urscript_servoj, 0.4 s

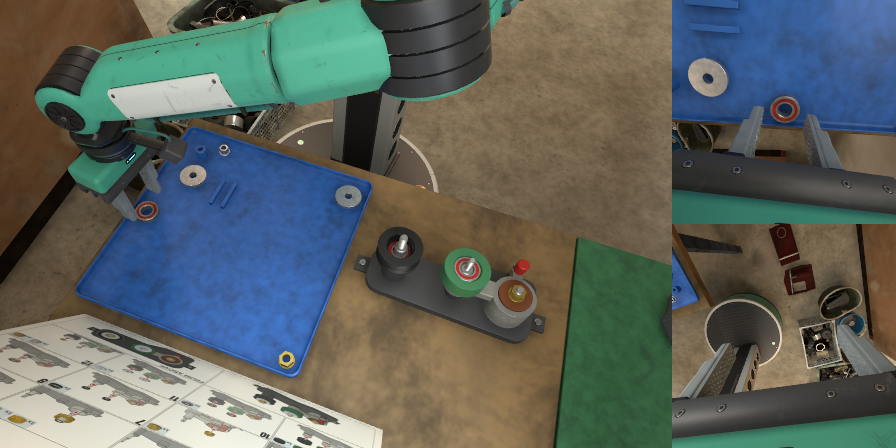R joints 117 76 -84 123 -66 113 -128, 398 -381 1161, 0 0 -100, 0 -100 0, 110. L joints 99 1 -113 80 -76 69 -16, 582 -93 885, -1 -1 -100, 100 0 -1, 44. Torso joints 605. Camera 822 317 1472, -48 -20 -85, -44 89 4
servoj([2.0427, 1.3288, -1.4646, 2.1426, -1.1438, 1.9689, -2.2342]) # right
rq_move(0) # right
servoj([1.7303, 0.0218, -1.9742, 1.3955, -1.3245, 1.2036, -0.2707]) # left
rq_move(154) # left
set_torso([0.605])

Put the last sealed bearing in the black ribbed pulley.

servoj([1.7061, 0.0131, -1.9934, 1.3867, -1.3492, 1.1837, -0.2639]) # left
